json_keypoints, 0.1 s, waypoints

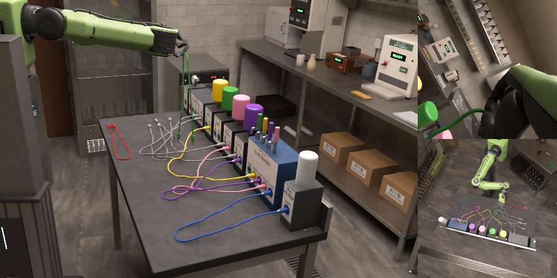R 377 -588 456, -17 -74 -65, 51 -63 58, 0, tips 18 36 107, 19 52 108, 6 45 65, -10 42 57. Base. Camera -1271 -583 845, 90 -6 -42, -5 -100 4
{"arm": {"points": [397.7, -498.8, 533.9, 371.6, -581.5, 450.5, 381.9, -594.1, 462.2], "thumb": [17.9, 36.5, 107.2], "index": [19.4, 52.3, 108.3], "middle": [6.5, 44.6, 64.9], "ring": [-9.9, 42.2, 57.4]}, "base": [0.0, 0.0, 0.000]}

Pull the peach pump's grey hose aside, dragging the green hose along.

{"arm": {"points": [403.4, -495.4, 542.7, 371.2, -581.6, 465.0, 383.1, -593.6, 476.1], "thumb": [17.7, 41.5, 104.4], "index": [20.1, 47.6, 105.6], "ring": [-9.9, 42.2, 57.3]}, "base": [0.2, 0.0, 0.000]}
